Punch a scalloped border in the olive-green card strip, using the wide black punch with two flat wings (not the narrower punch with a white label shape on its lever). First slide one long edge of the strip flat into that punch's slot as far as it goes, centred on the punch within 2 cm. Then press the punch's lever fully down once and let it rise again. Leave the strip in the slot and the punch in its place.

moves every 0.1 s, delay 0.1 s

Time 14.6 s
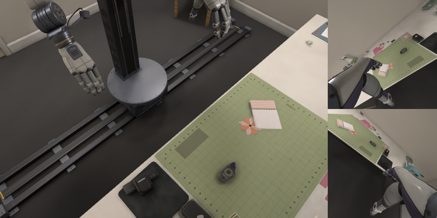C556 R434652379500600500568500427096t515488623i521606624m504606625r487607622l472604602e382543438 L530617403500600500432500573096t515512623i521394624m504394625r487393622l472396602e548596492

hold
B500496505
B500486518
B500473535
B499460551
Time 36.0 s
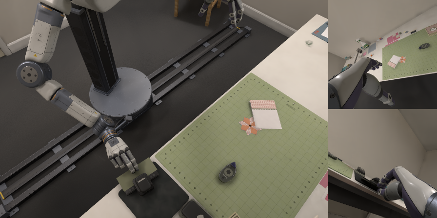C556 R469706317550550429526413457000t514538625i524553625m506553625r490542556l478542551e375662394 L541617414500600500411500545096t515512623i521394624m504394625r487393622l472396602e528596503

R498496504t500493500i501510500m500508500r500500503l501498502
R497497506i500508500r500499504l500499503
R497498506500500501500t501498500i499504500r500498507l501498506
R499498504501501503500m500501500r500500504l500499505
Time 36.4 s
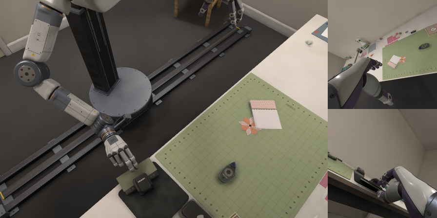C556 R468705319550550429526414457014t514532625i524561625m507560625r490542558l479540553e374661394 L541617414500600500411500545096t515512623i521394624m504394625r487393622l472396602e528596503

R500499503501501504500r500500504l500500503
R500499503501501503500t500501500r500500502l500500502
hold
Rr500500502
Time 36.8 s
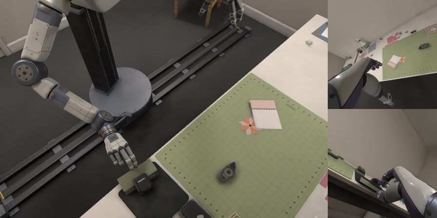C556 R468704320546553429529415455015t515532625i523561625m507562625r490541564l478540558e372660394 L541617414500600500411500545096t515512623i521394624m504394625r487393622l472396602e528596503

Rr500500502l500500501
Rr500499501
Rr500499501
R501500499
R502500496
R504500494
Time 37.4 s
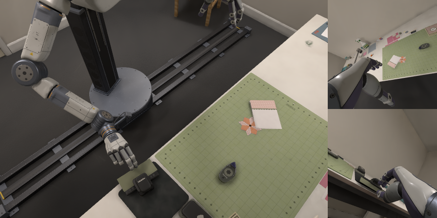C556 R468704320546553429529415455014t515532625i523561625m507562625r490540566l478539559e372660394 L541616414500600500411500545096t515512623i521394624m504394625r487393622l472396602e528596503

R505499492
R505499492
R504500493
R504500495
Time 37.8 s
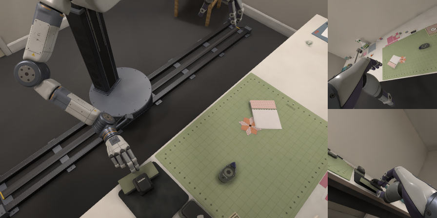C556 R469704317546553429529415455014t515532625i523561625m507562625r490540566l478539559e374661394 L541617414500600500411500545096t515512623i521394624m504394625r487393622l472396602e528596503

R502500496
hold
R501500498
R501500499
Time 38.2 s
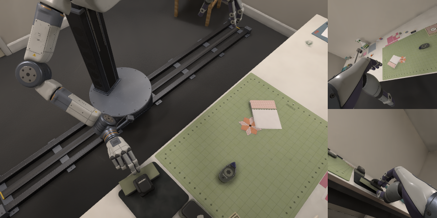C556 R470704316546553429529415455014t515532625i523561625m507562625r490540566l478539559e375661393 L541616414500600500411500545096t515512623i521394624m504394625r487393622l472396602e528596503

R499499502
R497496504501500500500
R497492503503500501500
R497489502505500502500
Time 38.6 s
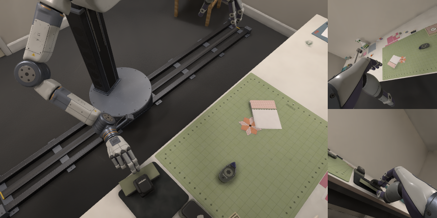C556 R470703317546554430529416455014t515532625i523561625m507562625r490540566l478539559e374661393 L541617414500600500411500545096t515512623i521394624m504394625r487393622l472396602e528596503

R499486502508499502500
R500486501511499502500
R503488498513499502500
R506491496515498503500
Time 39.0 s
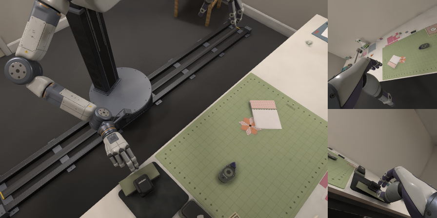C556 R469698317545563437532423445014t515532625i523561625m507562625r490540566l478539559e370655391 L541616414500600500411500545096t515512623i521394624m504394625r487393622l472396602e528596503

R509492494517498504500
R512492493519498504500
R512492492519498504500
R511493493517498504500
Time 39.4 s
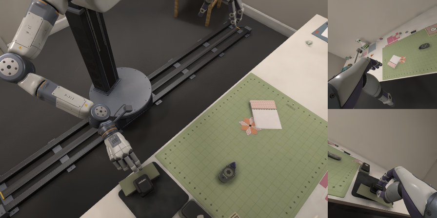C556 R473696316544576452536437431014t515532625i523561625m507562625r490540566l478539559e371645383 L541617414500600500411500545096t515512623i521394624m504394625r487393622l472396602e528596503

R508495494514499503500
R505497496510499502500
hold
hold
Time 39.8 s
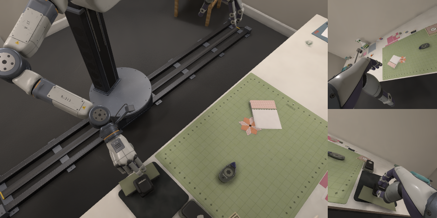C556 R476694314541586469540453421014t515532625i523561625m507562625r490540566l478539559e375634376 L541617414500600500411500545096t515512623i521394624m504394625r487393622l472396602e528596503

hold
Rt504502500i501505501m500501500
Rt527514496i503526502m500512504r500499506l501499502
Rt546531484i504553493m500544504r498508533l500498514
Rt545547468i502565479m499572491r495549553l492521540
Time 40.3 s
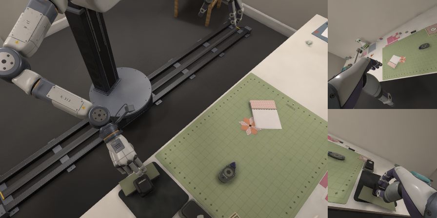C556 R476694314541586471541454421016t522535625i524569627m507564626r491540567l479539560e375634376 L541616414500600500411500545096t515512623i521394624m504394625r487393622l472396602e528596503

Rt522554458i500550476m498571478r492594533l481565537
Rt497545462i499528481r494596498l479579514
Rt490525478i499510492m498518486r497561477l486561489
Rt493508495i499496504m499504497l496524486
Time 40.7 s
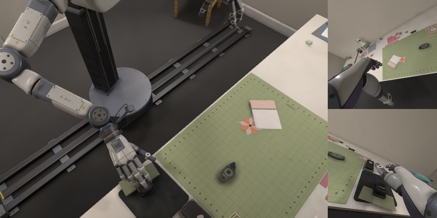C556 R476694314541586471540454421031t567593582i526635605m505643612r483623615l462594604e375634376 L541617414500600500411500545096t515512623i521394624m504394625r487393622l472396602e528596503

Rt500494507i498458517m500475515r500495504l501504496
Rt497483517i496416499m500420513r503445523l504478512
Rt487473522i495415463m501396474r507402499l513436507
Rt478472519i496449447m501423444r507408456l518422475
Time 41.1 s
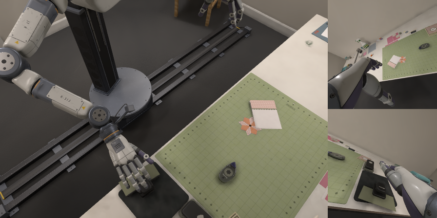C556 R476694314541586470540454421000t560595583i524594619m504617625r483629612l460613594e375634376 L541617414500600500411500545096t515512623i521394624m504394625r487393622l472396602e528596503

Rt479482510i498485461m501470444r501447441l513445453
Rt487488505i500499485r499489460l507482459
Rt495495501i500500494r501500485l503499484
Rt498497501m500500497r501501494l501501495
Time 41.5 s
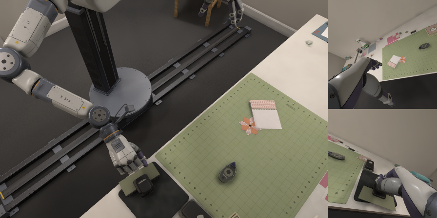C556 R476694314541586470540454421000t538570601i520542567m505540569r489537568l477536565e375634376 L541617414500600500411500545096t515512623i521394624m504394625r487393622l472396602e528596503

R502503498t499499500l501500497
R505508494l501500498
R508514491t500499499l501500499
R509519488l500500499
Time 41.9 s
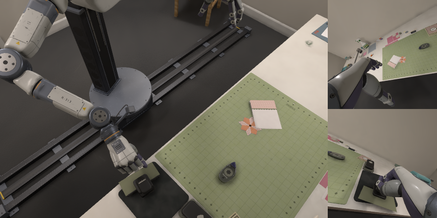C556 R477695313541586471541454421000t535566602i520542563m505540564r490538559l478537555e376636376 L541616414500600500411500545096t515512623i521394624m504394625r487393622l472396602e528596503

R509521489
R508520491
R505518495
R501516498500500500500
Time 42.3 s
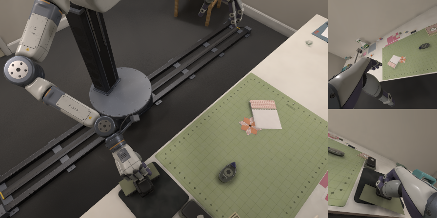C556 R481703309541586471541454421000t535565601i520542563m505540564r490538559l478537554e382644378 L541617414500600500411500545096t515512623i521394624m504394625r487393622l472396602e528596503

R499514500
R498514501
R498518501e504509504
R498521501
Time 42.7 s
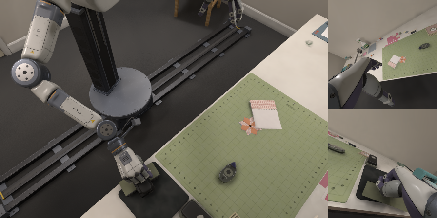C556 R481707309541586470541453421000t535565601i520542563m505541563r490538559l478537554e384649380 L541616414500600500411500545096t515512623i521394624m504394625r487393622l472396602e528596503

R497525502m500499502
R497528502
R496531503
R496534503r500499499
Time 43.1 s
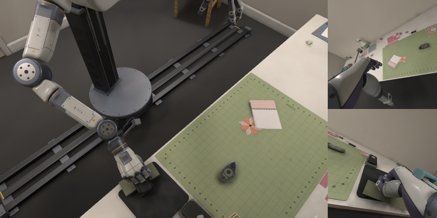C556 R481708309541586469541452422000t535565601i520542563m505542563r490538559l478537554e384650380 L541616415500600499411500545096t515512623i521394624m504394625r487393622l472396602e528596504

R496536503
R496538502m500497501
R496539502r500499498
hold
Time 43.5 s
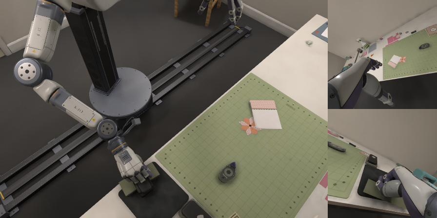C556 R480708309540586468541451423000t535565601i520542563m505543563r490538559l478537554e384651381 L541616416500600499411501545096t515512623i521394624m504394625r487393622l472396602e528596504

Rm501496501
Rm501495501
hold
R497537501m500494501
R498534501
R498530500m500494501
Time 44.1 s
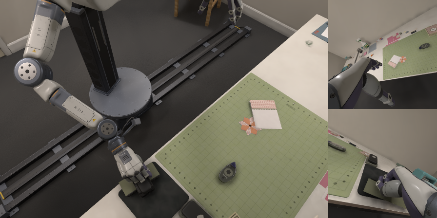C556 R480708309540586467541451423000t535565601i520542563m506543563r490538559l478537554e384651381 L541616416500600499411501545096t515512623i521394624m504394625r487393622l472396602e528596504

R499524499m501493501
R500519498r500500499
R501512498m501494500
R501506498r500500501
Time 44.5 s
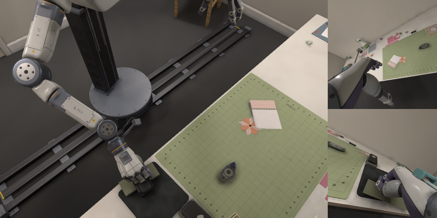C556 R481708309540586469541453422000t535565601i520542563m506538564r490537558l478537554e384649380 L541616415500600499411500545096t515512623i521394624m504394625r487393622l472396602e528596503

R501499498m500497500
R500492499m499499499
R499485500m499500498r500501500
R497481503m499502500
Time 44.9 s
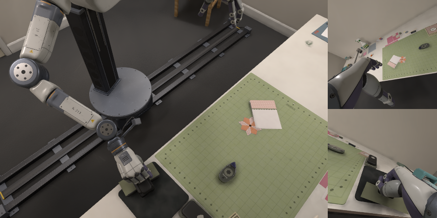C556 R481705308540587471541454421000t535565601i520542563m506535563r490537558l478537554e383646379 L541616414500600500411500545096t515512623i521394624m504394625r487393622l472396602e528596503

R493474508m500504501e485474493
R485472515m500504501
R475470524m500503501
R469468531e476425489
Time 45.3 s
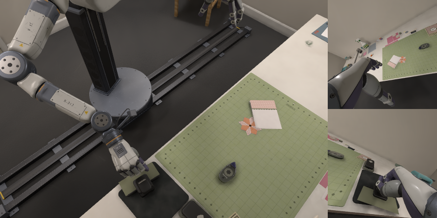C556 R478697311541586470540454421000t535565601i520542563m505539564r490538558l478537554e378637376 L541616414500600500411500545096t515512623i521394624m504394625r487393622l472396602e528596503

R469470536e495402485
R471473537e515397487
R472478532e519416496
R475481526
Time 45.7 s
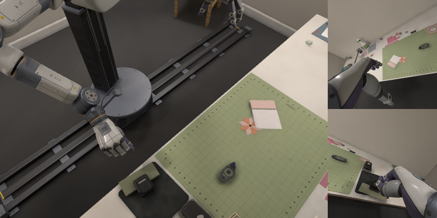C556 R466685325541586470540453421000t535565601i520542563m505540564r490538558l478537554e374603372 L541616414500600500411500545096t515512623i521394624m504394625r487393622l472396602e528596503

R482487515
R490494506
hold
hold
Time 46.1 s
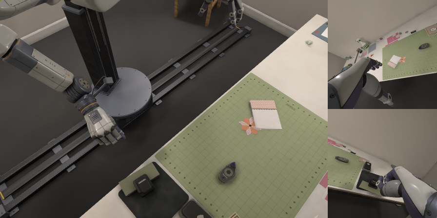C556 R459679332541586471540454421000t535565601i520542563m505540564r490538558l478537554e378586373 L541616414500600500411500545096t515512623i521394624m504394625r487393622l472396602e528596504

hold
Rt500500501i500499502
Rt499492509i500492515m500499507r500499502
Rt495471521i500503545m500504531r500496516l502496506
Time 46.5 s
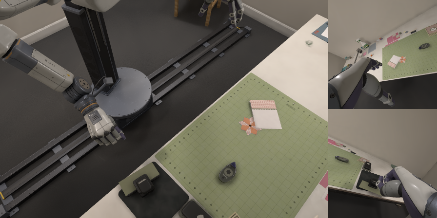C556 R459679332541586471541454421000t535565602i520541564m505540564r490538558l478537554e378586373 L541616414500600500411500545096t515512623i521394624m504394625r487393622l472396602e528596504

Rt486441523i502537560m499527553r498515552l501500532
Rt485442514i502568546m499559552r497551561l497528552
Rt487453502i501555520m499555531r497567544l491566542
Rt491474496i500534499r499556514l493563518
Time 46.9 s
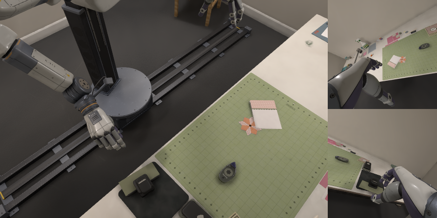C556 R459679332541586471541454421059t522507627i522585628m504577623r488564618l476546599e378586373 L541616414500600500411500545096t515512623i521394624m504394625r487393622l472396602e528596504

Rt494487497m500517500l498542496
Ri499507498m500511499r500511498
Rl500506497
Rl500503499
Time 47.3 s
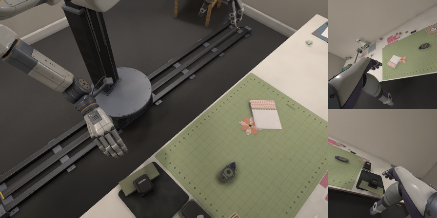C556 R459679332541586471541454421096t515488623i521605624m504604626r487605622l472602603e378586373 L541616414500600500411500545096t515512623i521394624m504394625r487393622l472396602e528596504

Rr500501500l500502499
hold
hold
hold
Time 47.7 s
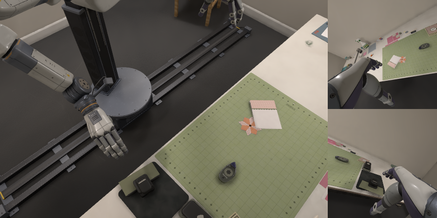C556 R459679332541586471541454421096t515488623i521606624m504606625r487607622l472604602e378586373 L541616414500600500411500545096t515512623i521394624m504394625r487393622l472396602e528596504

hold
hold
hold
hold
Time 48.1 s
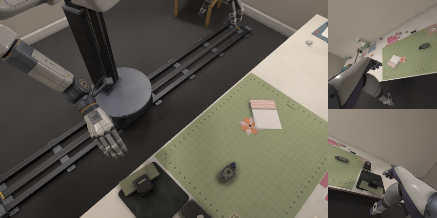C556 R459679332541586471541454421096t515488623i521606624m504606625r487607622l472604602e378586373 L541616414500600500411500545096t515512623i521394624m504394625r487393622l472396602e528596504

done
